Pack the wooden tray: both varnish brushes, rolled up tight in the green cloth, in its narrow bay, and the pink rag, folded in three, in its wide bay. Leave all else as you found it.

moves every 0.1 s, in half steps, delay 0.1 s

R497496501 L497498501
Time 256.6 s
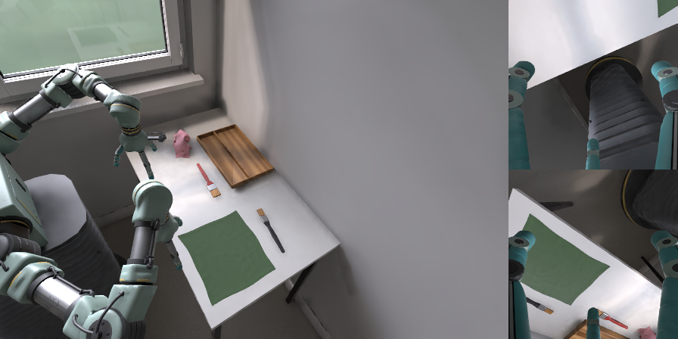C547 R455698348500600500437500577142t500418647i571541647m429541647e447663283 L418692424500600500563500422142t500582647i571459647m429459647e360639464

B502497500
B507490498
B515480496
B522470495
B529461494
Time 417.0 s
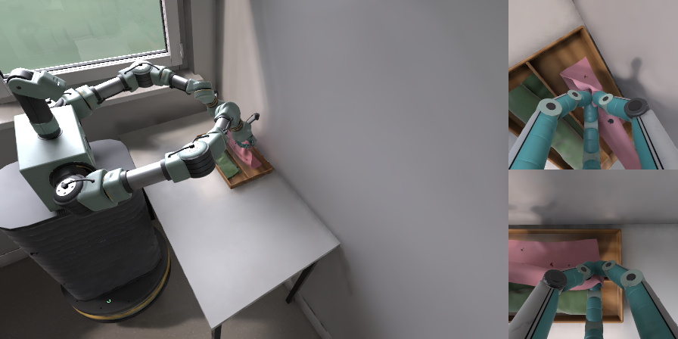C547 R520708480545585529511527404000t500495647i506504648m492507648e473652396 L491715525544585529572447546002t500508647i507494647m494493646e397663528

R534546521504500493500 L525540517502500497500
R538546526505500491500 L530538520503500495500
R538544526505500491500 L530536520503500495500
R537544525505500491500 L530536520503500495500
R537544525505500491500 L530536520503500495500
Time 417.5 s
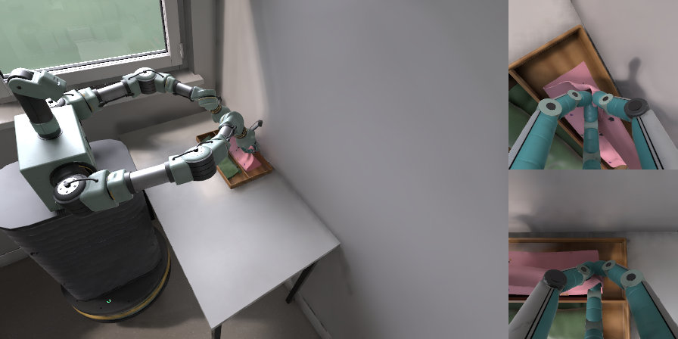C547 R527720485548582531512529405000t500495647i506504648m492507648e474661400 L496725529546584530570445545002t500508647i507494647m494493646e400670527

R538544526506500490500 L531536519504500493500
R539544524506500490500 L531536519504500493500
R538544526506500490500 L530536520504500493500
R534544521505500491500 L528536519
R530544520505498491500 L525538517503500495500
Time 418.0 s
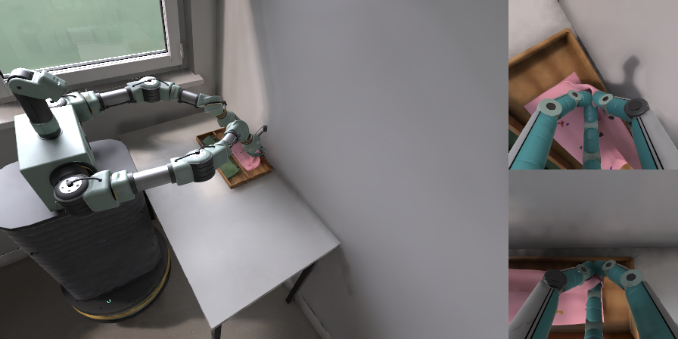C547 R536730491553577534514532406000t500495647i506504648m492507648e473671407 L504734534549581532568441544002t500508647i507494647m494493646e404678522

R520542512 L519538511503500495500
R509538508 L513536510
R491530495497500505500 L503526502
R473520483492500514500 L494514499499500502500
R462512474489500519500 L488506493498500503500
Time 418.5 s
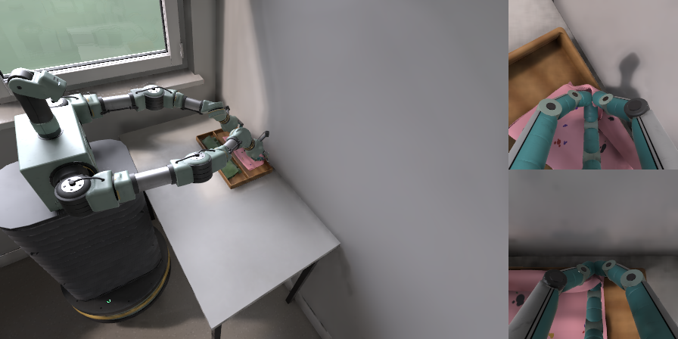C547 R540740493554577535515532406000t500495647i506504648m492507648e471680413 L508742536551580533567440543002t500508647i507494647m494493646e407685517

R458508472488500520500 L484502492497500505500
R458510472488500520500 L483504490496500507500
R459510475486500522500 L483504490495500509500
R463510475486500519500 L483504490495500509500
R469508479487500518500 L485504491496500507500
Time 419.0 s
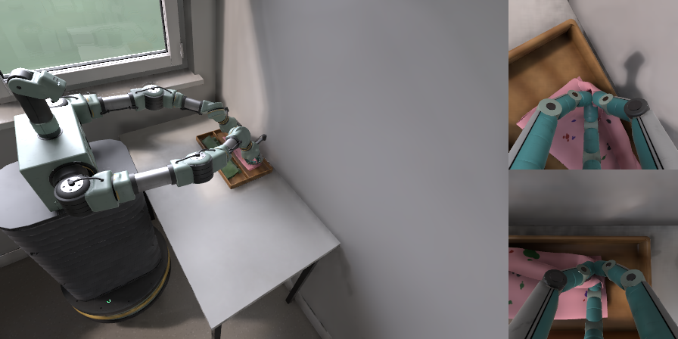C547 R531743488541587527511525404000t500495647i506504648m492507648e472678411 L505743535547583530570444545002t500508647i507494647m494493646e407685518

R476504485 L488502493497500505500
hold
R493496496499500502500
hold
hold
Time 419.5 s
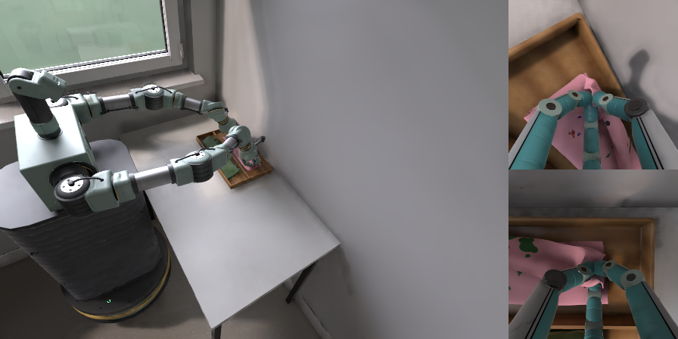C547 R528744485536591523509521403000t500495647i506504648m492507648e471677411 L504744534544585529571447546002t500508647i507494647m494493646e407685517

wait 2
R495496497 L494496499
hold
R495496497
hold
L496496500
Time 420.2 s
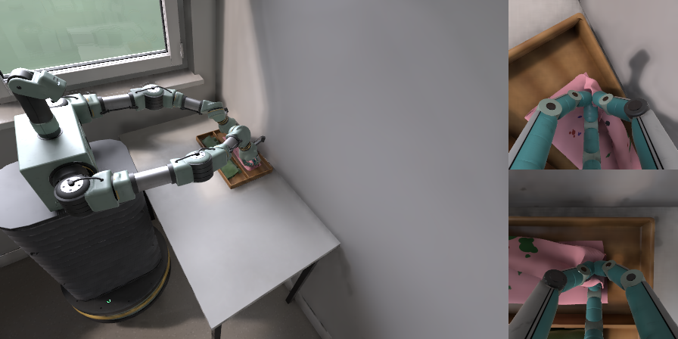C547 R528744485535591523509521403000t500495647i506504648m492507648e472677411 L504744534544585529571447546002t500508647i507494647m494493646e407685518

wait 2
R493490496 L495488497502508504500
R491486495 L491480495507518507500
R488478493499500502500 L488470493512528512500
R487476490498500503500 L485466491514534516500
R485474491497500505500 L481466489513536517500
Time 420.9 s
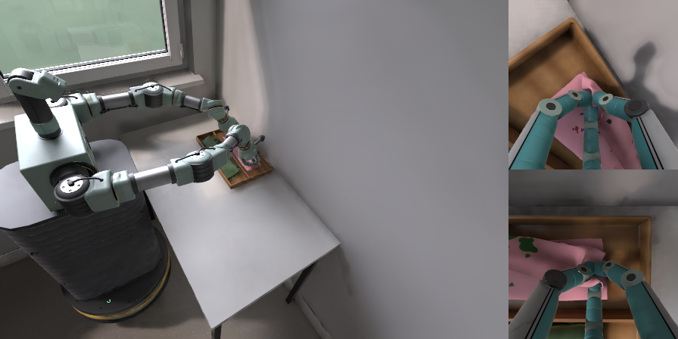C547 R527742485535591523509521403000t500495647i506504648m492507648e472676410 L503741533544586528578449535002t500508647i507494647m494493646e406683519

R481478489496500507500 L479468485512538519500
R480482488495500509500 L474476484510538522500
R478486486494500510500 L473478483510538522500
R481486486495500509500 L473482483508534521500
R481488489496500507500 L476484485506528518500
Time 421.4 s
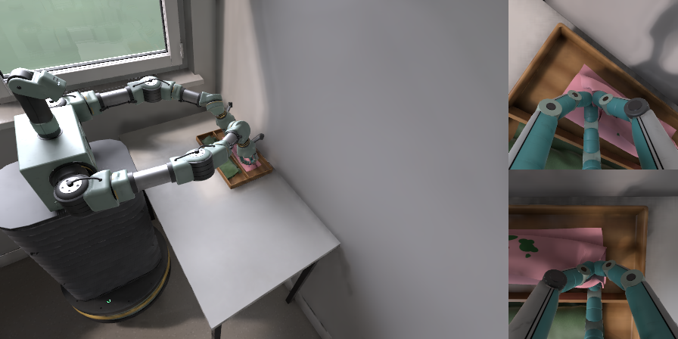C547 R523738482530593520508518402000t500495647i506504648m492507648e472672409 L498736530538590524591460507002t500508647i507494647m494493646e405676520

R486492492497500505500
R491496495 L491494495501508505500
L495496497
hold
hold
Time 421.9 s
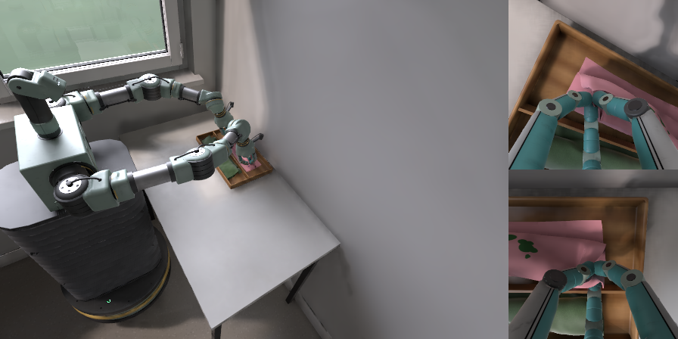C547 R522738481527595518507517402000t500495647i506504648m492507648e472671409 L496735529534591522594466497002t500508647i507494647m494493646e405674520

hold
R495504497 L495506497
R493510496 L493516496
R493516496499500502500 L492524498499500502500
R495516497 L494526499
R497516498 L497524501500502500500
R498514499 L500522500504504498500
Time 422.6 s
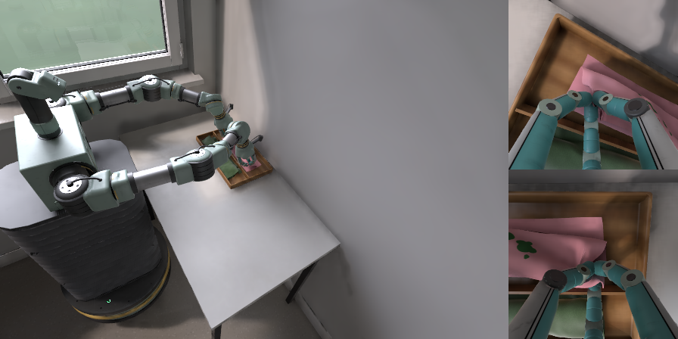C547 R521740481526595517507516402000t500495647i506504648m492507648e472672409 L495738528533592522594466497002t500508647i507494647m494493646e405676520

R502512501 L505518503505504496500
R503510502 L507516504506504494500
R505510503501500498500 L510516506506504494500
R505508503 L507514507506506494500
R503504502 L506508506
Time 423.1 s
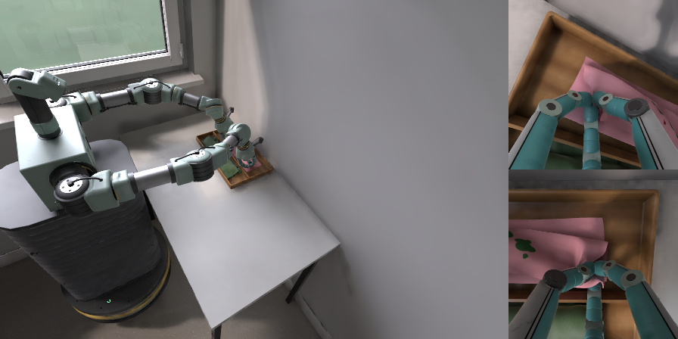C547 R522744482526595518507516402000t500495647i506504648m492507648e472675410 L497743529536590524593464494002t500508647i507494646m494493646e405679520

hold
L498498499
hold
hold
hold
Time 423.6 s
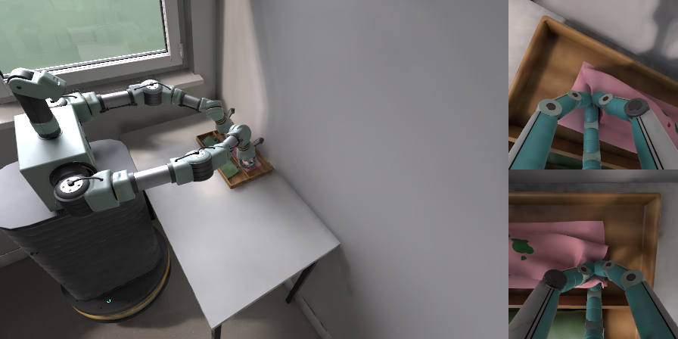C547 R523744482527595518507517402000t500495647i506504648m492507648e472676411 L498745530538589524592463491002t500508647i507494646m494493646e406681520

R502496501
R505496503
R509496505
R509496505 L496496500
hold
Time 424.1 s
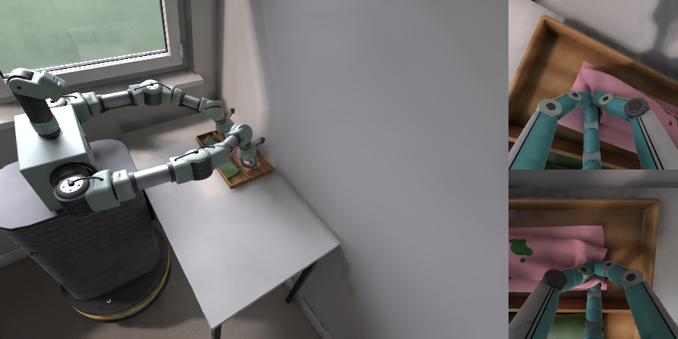C547 R524744483527595518507516402000t500495647i506504648m492507648e471676413 L498745530538589524592463491002t500508647i507494646m494493646e406681520

R500496500
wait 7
Rt500512493i485491489m517488488 Lt500490494i487510491m511510491
Rt500498497i498498495m504496494 Lt500502497i499503496m500503496
Rt500483500i512506499m491503498 Lt500514500i511496500m488497500
Rt500483500i516509500m487506499 Lt500516501i515493501m485494501
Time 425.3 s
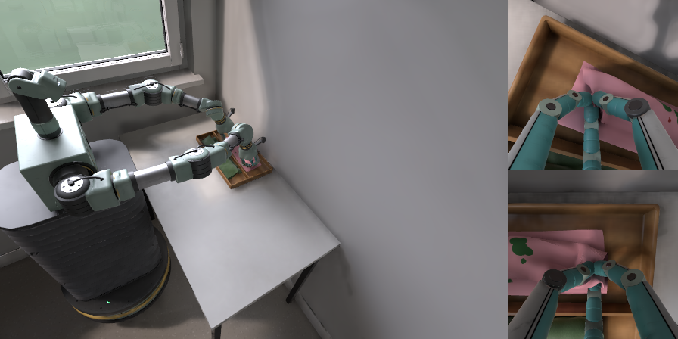C547 R525744484527595518507517402000t500494647i506504647m491506648e470677415 L498745530538589524592463491002t500509646i507494646m493493646e405681520

Rt500482500i518510501m485508500 Lt500515502i515492502m485493503
Rt500492500i509506501m491505501 Lt500507500i508495501m492496501
Ri503502500m497502500 Lt500502500i503498500
hold
R496496495 L495496501
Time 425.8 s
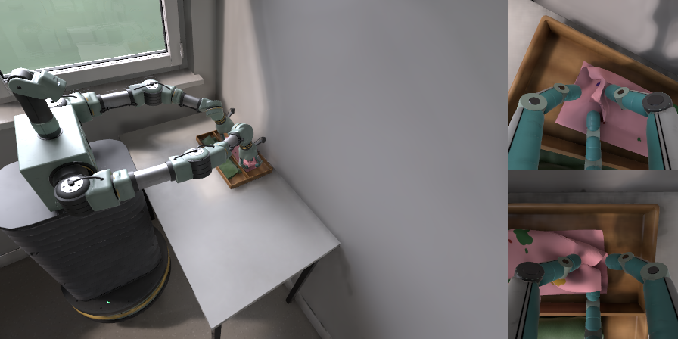C547 R525744484527595518507516402035t500475647i522513646m478513647e470677415 L498745530538589524592463491034t500525647i522487647m478488647e405681520

R497494489 L491494504
R499492486 L487492506
R499492483 L485492505
R499492483 L485492505
R499492483 L485492505
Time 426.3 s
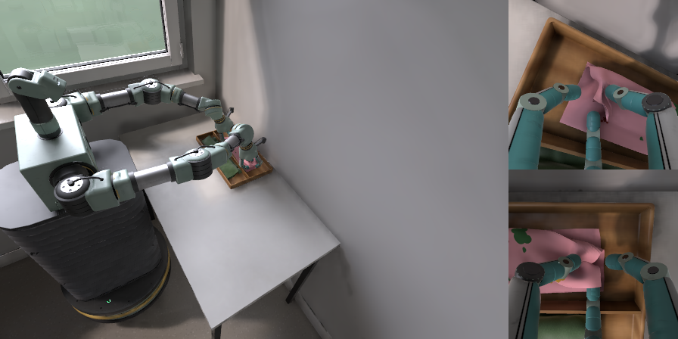C547 R526744482527595518507516402035t500475647i522513646m478513647e471676413 L497744531538589524592463491035t500525647i522487647m478488646e404680522

R501490482 L483490508
R503488480 L481488512
R505486477 L480486514
R503486476 L480484514
R502478478 L480476514
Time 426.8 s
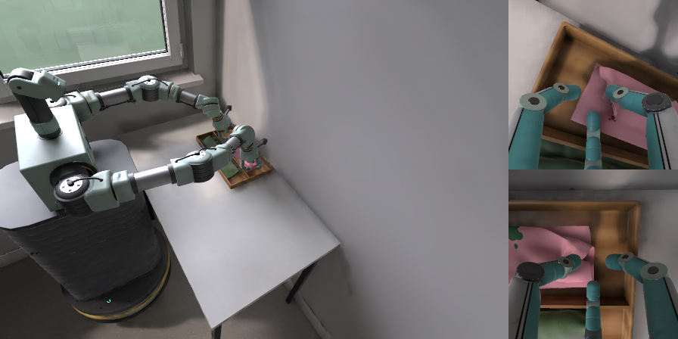C547 R527742479527595518507516402035t500475647i522513646m478513647e472675409 L494742533538589524592463491035t500525647i522487647m478488646e401678525

R501466479 L483464508499498502500
R498448485 L485448505498498503500
R496432488 L486432501498498503500
R489418487 L480420495495496504500
R480410483 L475408487495496504500
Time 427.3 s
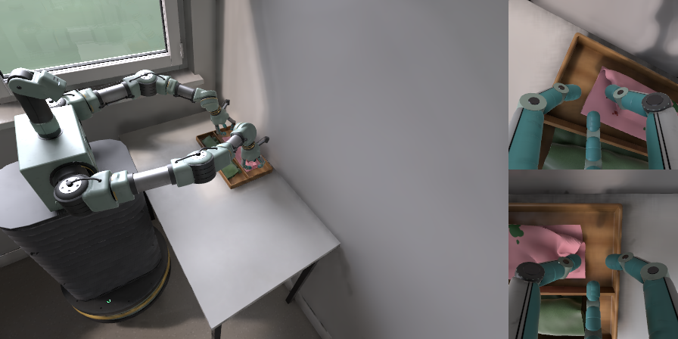C547 R528735475527595518507517402035t500475647i522513646m478513647e474669404 L491735536537590524593464492035t500525647i522487647m478488646e399673528

R470400477499500502500 L464398478492492505500
R459390471496500502500 L455388470491492506500
R452384468495500504500 L446382465491490506500
R447382468497500505500 L445382464491490506500
R454398472497500505500 L450398470492490505500
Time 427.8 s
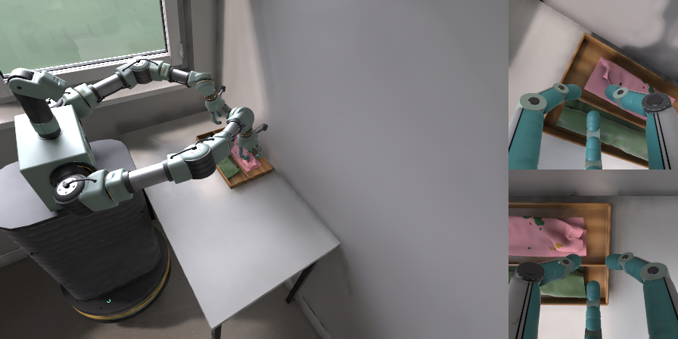C547 R521713470526595517507515401035t500475647i522513646m478513647e474655397 L483713531532592521594467499035t500525647i522487647m478488646e394658530

R462420477497500505500 L461420476492492505500
R476450485 L475450483
R488474493
R495490497 L495490497
hold
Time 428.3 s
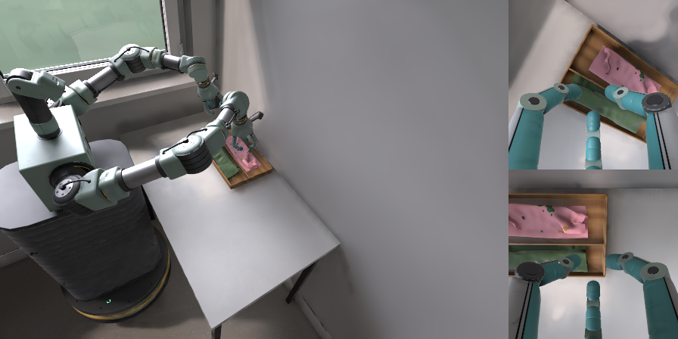C547 R515698466524596515507514401035t500475647i522513646m478513647e471644393 L476698526529594519595469505035t500525647i522487647m478488646e390648530

hold
R497500501t500502500 L498500499t500499500i499501500m501500500
R498510511503500499500t500506500i492495500m504497500 L507512500t500494500i496503500m504502500
R502528524 L522528502499500497500
R502552546505500499500t500506500i496498500m504497500 L541554502500502493500t500494500i496503500m504502500
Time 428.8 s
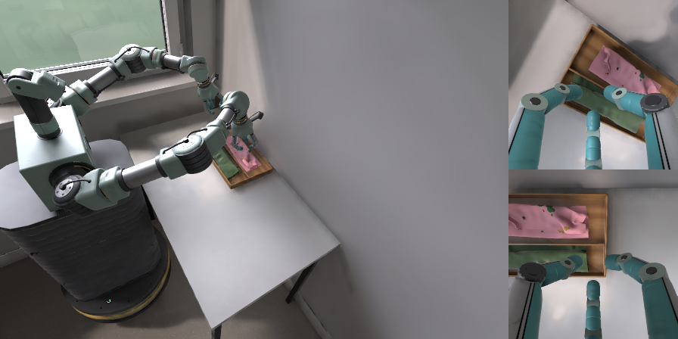C547 R514698467523596516507514401029t500478647i519511647m480512647e471644393 L477699526529594519595470505030t500522647i520489647m480488647e390648530

R506572562507500497500t500505500i497498500m505498500 L556574504499502490500t500495500i495502500m504502500
R506586574509500496500i498499500m505498500 L567586506500504488500i496502500m504502500
R507590577510500495500t500503499i496497499m504498499 L571590506500504488500t500499499i498501499m501501499
R506592579512498496500t500507497i491494496m508495496 L570592505500504488500t500495498i494503497m506503497
R505590576512498496500t500499500i499500500m501499500 L570592505500504488500t500499500i499501500m502501500
